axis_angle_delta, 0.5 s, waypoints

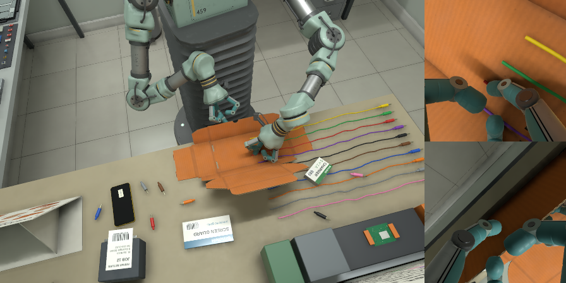R 375 -79 45, 66 10 -74, 72 19 67, 9, tips 0 0 147, 16 10 108, -17 9 109. L 528 -25 13, -9 -45 -89, -76 61 -23, 11, tips 0 -3 144, 17 -9 108, -16 -10 108. Base. Camera 926 -297 944, -47 13 -87, 38 92 -7

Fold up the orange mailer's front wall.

right position: -2.6 -1.7 -0.4; rotation: -0.18 0.58 0.80 20.9; gripper: 1.0; thumb: 0.0 0.0 0.0; index: 0.1 0.0 0.1; middle: 0.0 0.0 0.0
left position: -0.5 0.5 -1.4; rotation: 0.81 0.58 -0.12 1.6; gripper: 3.2; thumb: 0.0 3.8 1.3; index: -0.1 0.0 0.0; middle: 0.0 0.0 0.1
base: 0.0 0.0 0.0
